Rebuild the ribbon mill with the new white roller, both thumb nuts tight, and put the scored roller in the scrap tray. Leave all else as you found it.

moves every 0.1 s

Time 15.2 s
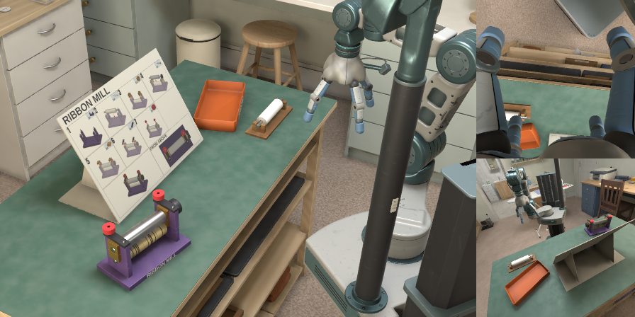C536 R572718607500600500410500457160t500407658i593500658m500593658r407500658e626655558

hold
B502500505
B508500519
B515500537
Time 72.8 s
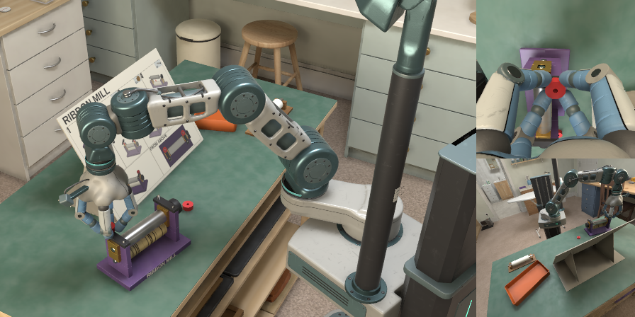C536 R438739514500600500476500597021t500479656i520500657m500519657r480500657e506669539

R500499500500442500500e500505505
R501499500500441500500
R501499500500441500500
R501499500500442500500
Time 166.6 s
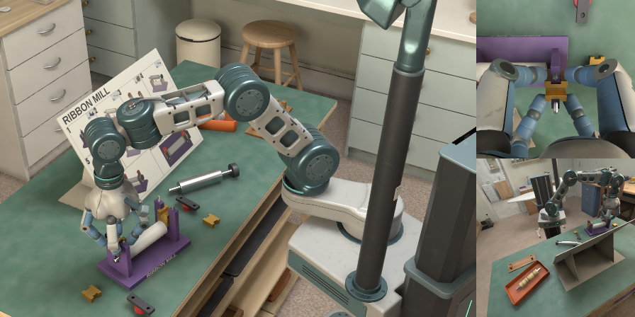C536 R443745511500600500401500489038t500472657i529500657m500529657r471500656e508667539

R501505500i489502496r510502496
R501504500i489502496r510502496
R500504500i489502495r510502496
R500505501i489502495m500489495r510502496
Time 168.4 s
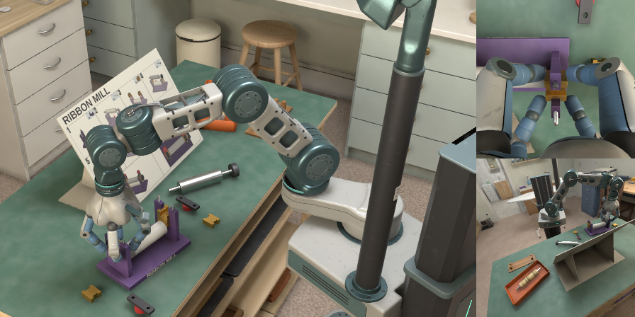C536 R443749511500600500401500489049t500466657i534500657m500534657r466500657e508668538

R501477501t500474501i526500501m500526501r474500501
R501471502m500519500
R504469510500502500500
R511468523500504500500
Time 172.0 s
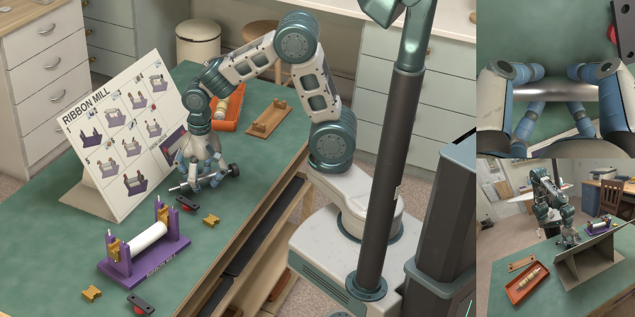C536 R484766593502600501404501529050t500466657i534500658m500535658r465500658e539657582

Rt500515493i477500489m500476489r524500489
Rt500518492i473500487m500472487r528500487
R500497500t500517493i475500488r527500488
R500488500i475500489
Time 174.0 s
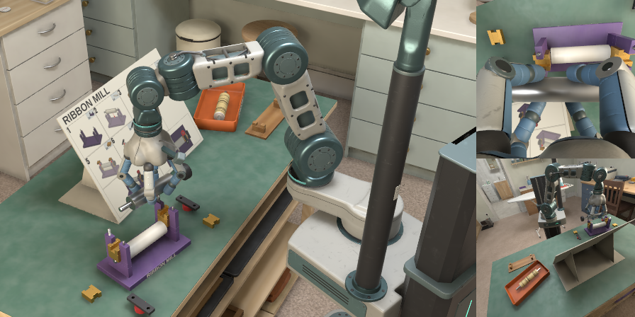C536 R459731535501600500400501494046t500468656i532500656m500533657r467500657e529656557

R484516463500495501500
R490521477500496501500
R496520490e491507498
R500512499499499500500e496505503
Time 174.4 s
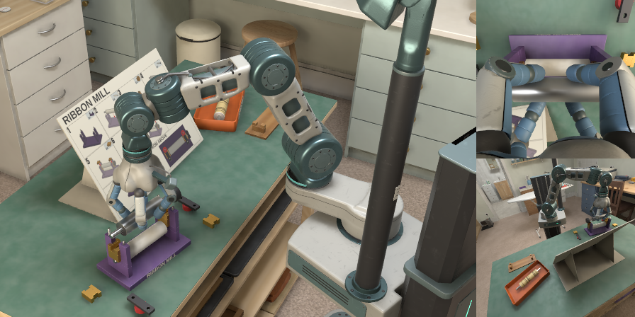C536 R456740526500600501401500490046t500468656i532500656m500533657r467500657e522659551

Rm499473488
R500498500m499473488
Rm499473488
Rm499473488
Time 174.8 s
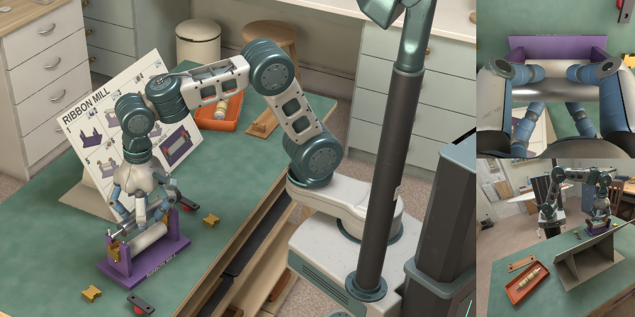C536 R456740526500600500401500489046t500468656i532500656m500533657r467500657e521659551

Rm498473488
Rm498473488
R501498501m498473488
Rm498473488
Rm498473488
Rm498473488
Rm498473488
R500499500m498473488
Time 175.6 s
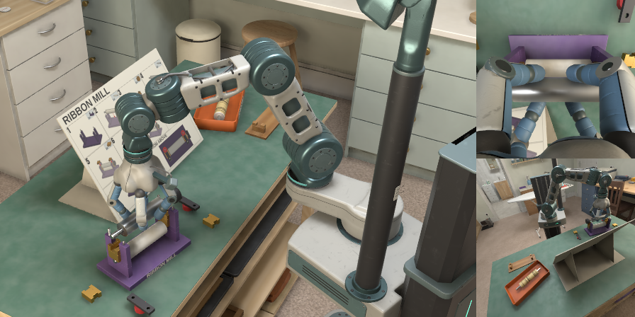C536 R456740527500600500401500489046t500468656i532500656m500533657r467500657e522659552

R500501500m498473488
R501503499m498473488
R501504500m498473488
R501504500m498473488
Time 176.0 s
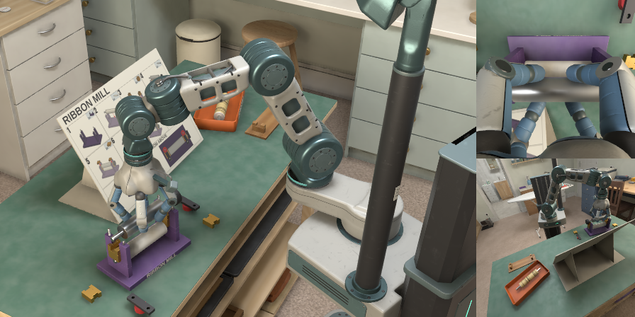C536 R456742526500600500401500489046t500468656i532500656m500533657r467500657e521660551

R500504500m498473488
R500504500m498473487
R501504500i476499489m498473487
R501504500i476499489m498473487
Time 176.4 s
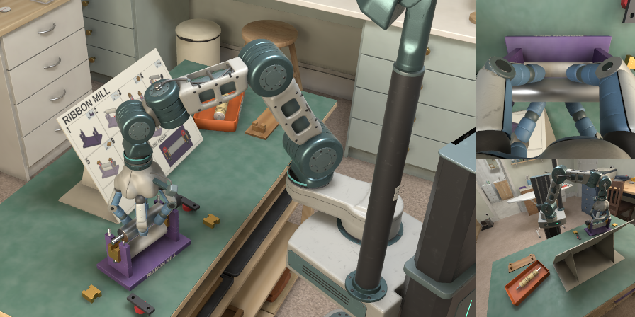C536 R456745526500600500401500489046t500468656i532500656m500533657r467500657e521660551

R500503500i476499489m498473487
R500503500i476499489m498473488r527499488
R501504500i476499489m498473487
R501504500t500515494i476499489m498473487
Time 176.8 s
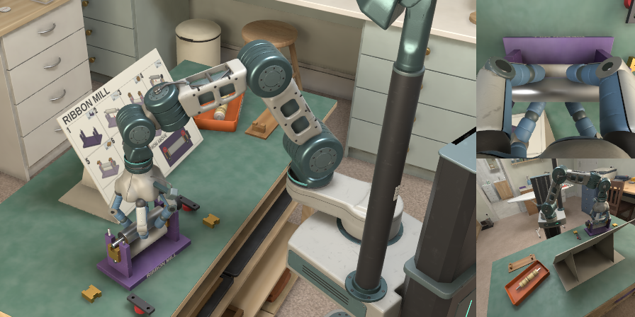C536 R456747526500600500401500489046t500468656i532500656m500533657r467500657e520660551

R500504500i476499489m497473487
R500504500i476499489m497473487
R501504500i476499489m497473487r527499487
R501502500i476499489m497473487r527499487
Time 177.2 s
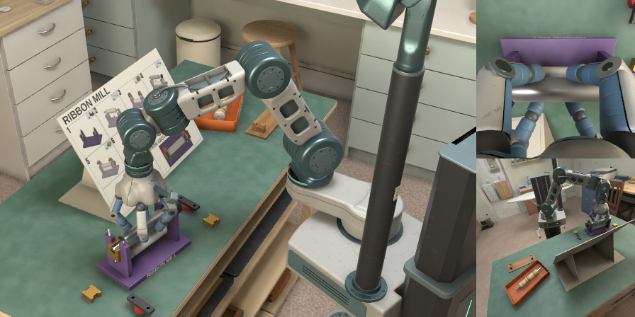C536 R456750526500600500401500489046t500468656i532500656m500533657r467500657e519661551

R500498500i476499489m497473487r527499487
Ri476499489m497473488r527499488
Ri476499489m497473488r527499488
Ri476499489m497473487
Ri476499489m497473487r527499487
Ri476499489m497473487r527499487
Ri477499490m497475488r526499488
R501499501t500507498i489500496m499487496r513500496
Rt500499500i501500500m500501500r499500500
R500498500t500498500i502500500m500502500r498500500
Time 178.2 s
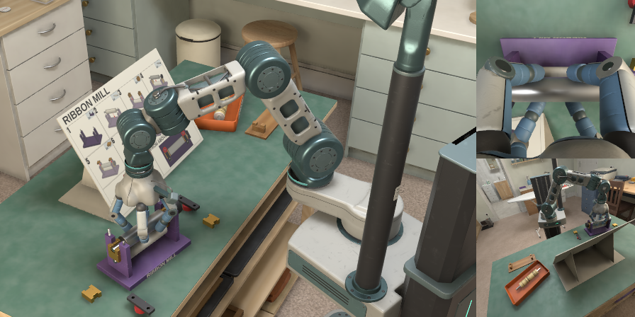C536 R456749526500600500401500489048t500467656i534500657m500534657r466500657e519661551

R500498500t500496500i504500500m500504500r496500500
R500492500t500488500i512500500m500512500r489500500
R501484500t500483500i517500500m500516500r484500500
R500475499t500488500i512500500m500512500r488500500
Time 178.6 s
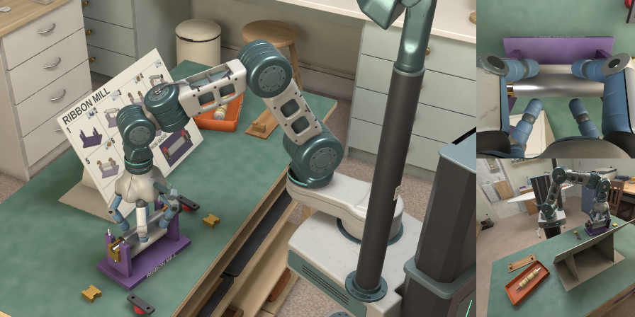C536 R456746526500600500401500489071t500455657i544500657m500545657r455500657e520660551

R498468498t500495500m500505500r494500500
R491466490t500500501r499500500
R481468478
R472480466
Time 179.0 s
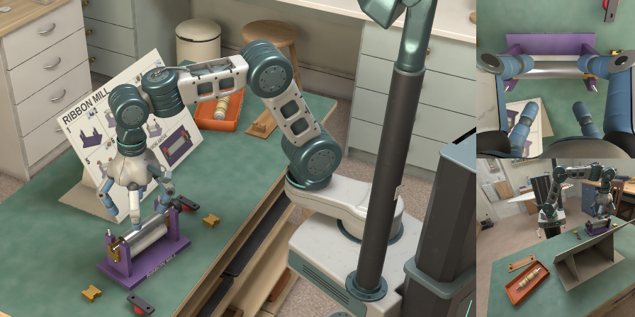C536 R452732522500600499401500489081t500450657i550500657m500550657r450500657e519660548

R467494460
R465506458
R465513458
R469524463
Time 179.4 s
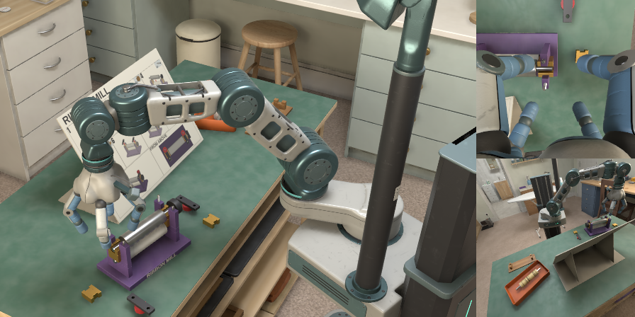C536 R438732505501600500401501489081t500450658i550500657m500550657r450500657e504670533

R475537471
R482546480
R489551487
R494546493
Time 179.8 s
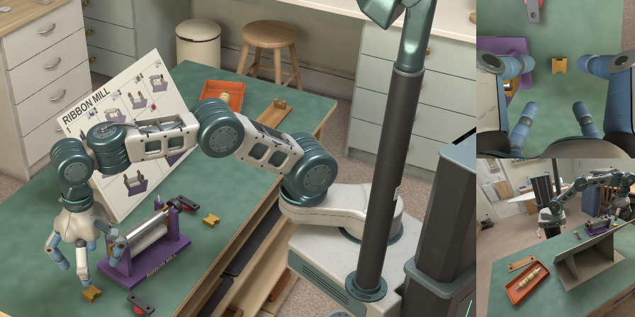C536 R430750495501600500401501489081t500450658i550500657m500550657r450500657e495681524

R498536498500499501500
R499522500
R500509500500500501500
hold
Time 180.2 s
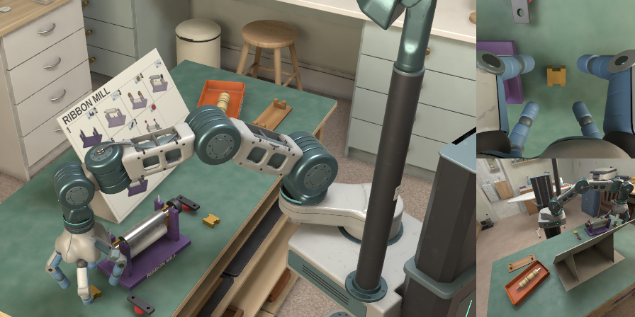C536 R429760494500600500401500489081t500450658i550500657m500550657r450500657e494684524

hold
R500501500t500501500m500499500r501500500
R500509500t500512500i489500500m500488500r512500500
R500516500
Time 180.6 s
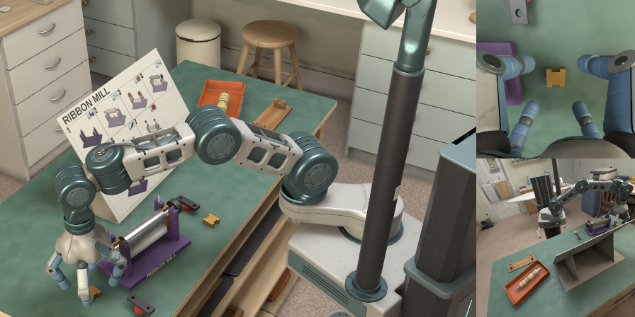C536 R430762494500600500401500489075t500453658i548500657m500547657r452500657e494684524

R500517500t500512500i489500500m500488500r512500500
R500514500t500512500i489500500m500488500r511500500
R501509500t500512500i489500500m500488500r511500500
Rt500506499i489500500m500489500r511500500
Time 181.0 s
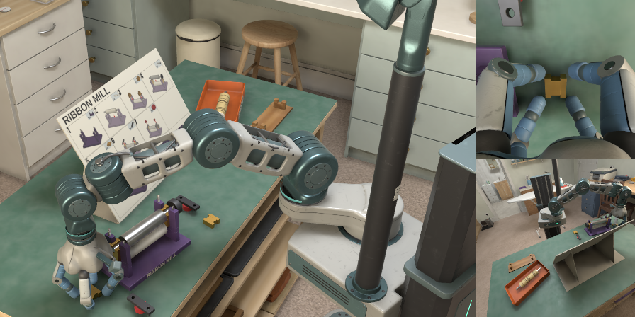C536 R430768494500600500401500489043t500470658i534500657m500532657r467500657e493686523

Rt500501499i491500500m500495500r504500500
Ri496500500m500501499r499500500
Rt500504499i498500499m500495498r504500498
R500498501t500508498i494500497m500489496r510500496
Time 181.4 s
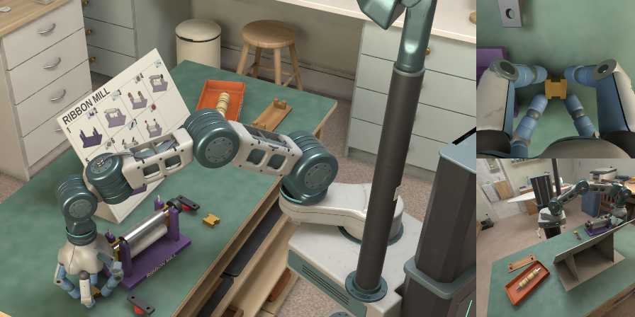C536 R430768494500600500401500489040t500471657i529500658m500530658r470500657e493686523

R500490501i492500496m500487496r512500496
R500479500t500508498i490500496r512500496
R501467500i491500496m500487495
R501458501t500508497i490500496
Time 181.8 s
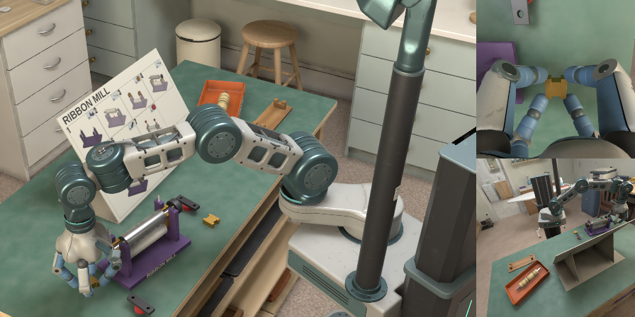C536 R430757494500600500401500489038t500472657i529500657m500529658r471500657e495683524

R503452504m500486495r512500495
R506452507
R512456515
R518464521e518479519
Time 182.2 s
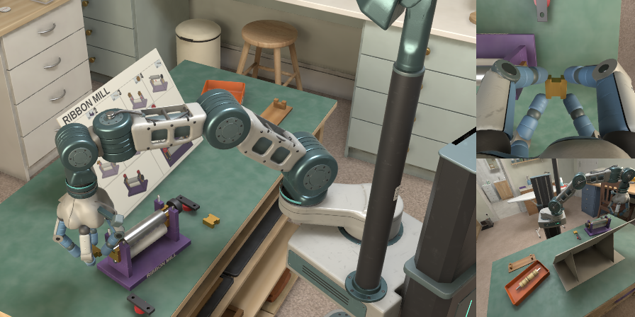C536 R433738499500600500401500489038t500473657i529500657m500529658r471500657e499676526

R524480528e522478528
R526496531
R520508523
R511513512
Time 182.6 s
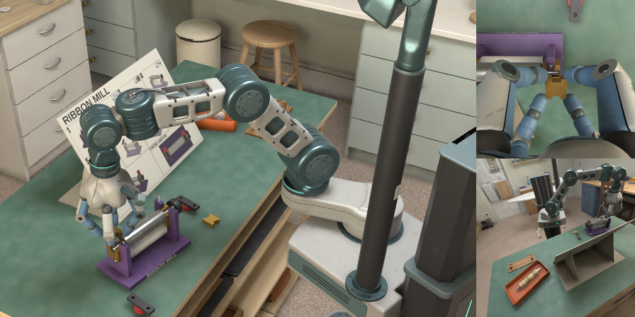C536 R442737510499600500401499489038t500473657i529500657m500529658r471500657e508667537

R504510504
R501504502
hold
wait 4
R500499499
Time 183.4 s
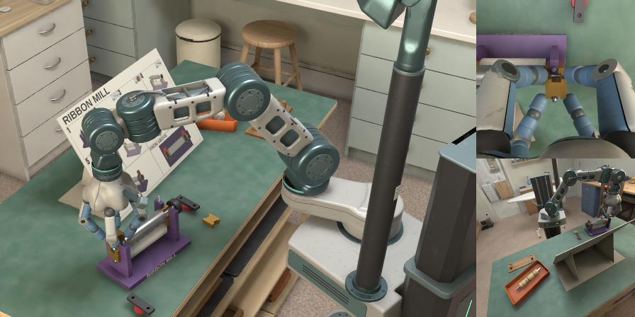C536 R442739510500600500401500489038t500473657i529500657m500529658r471500657e509667539

hold
hold
hold
R501501501m499486495
R502503502m499486495
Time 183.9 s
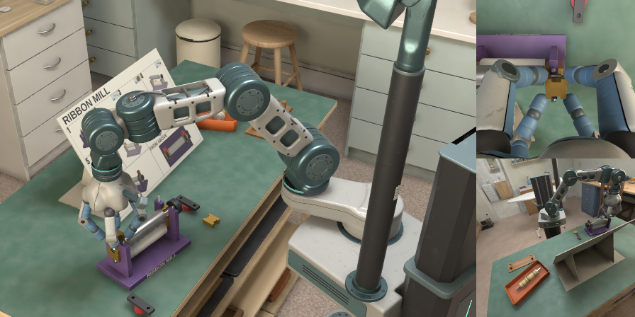C536 R443739510500600500401500489038t500473657i529500657m500529658r471500657e509667538

R503503502m499486495
R502502501m499486495
R501502500m499486495
Rm499486495
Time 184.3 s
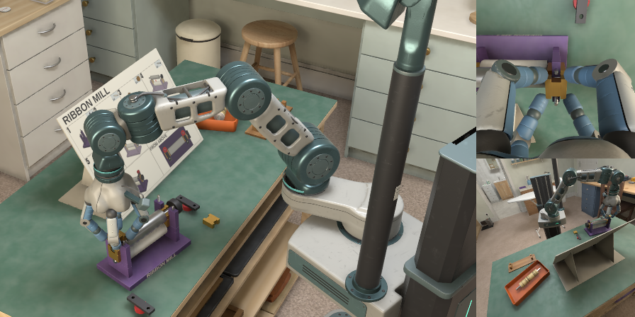C536 R443741511500600500401500489038t500473657i529500657m500529658r471500657e509667539

R500500501m498486495
R499500500i490501496m498486494
Ri490501496m498486494
Ri490501496m498486494r513501495
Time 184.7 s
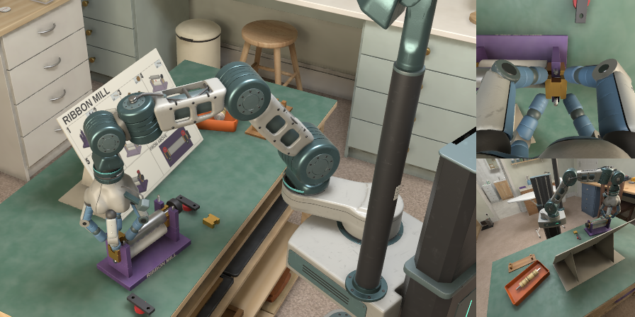C536 R443741511500600500401500489038t500472657i529500657m500529658r471500657e509667539

R501499499i490501496m498486495r513501495
Ri490501496m498486495r513501495
R501500500i490501496m498486495r513501495
Ri490501496m498486495r513501495
Ri490501496m498486495r513501495
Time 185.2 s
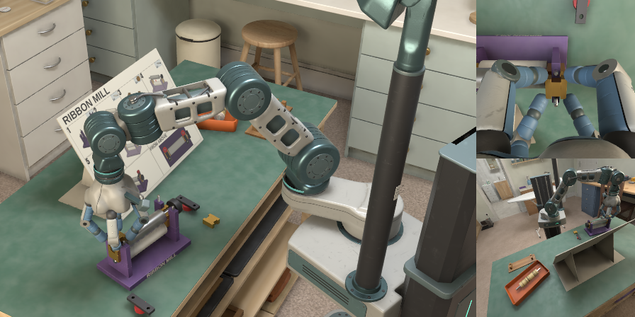C536 R443741510500600500401500489038t500473657i529500657m500529658r471500657e509667539

R500502500i490501496m498486495r513501495
R500504500i490501496m498486495r513501495
R500504501i490501496m498486495r513501495
R500504501i490501496m498486495r513501495
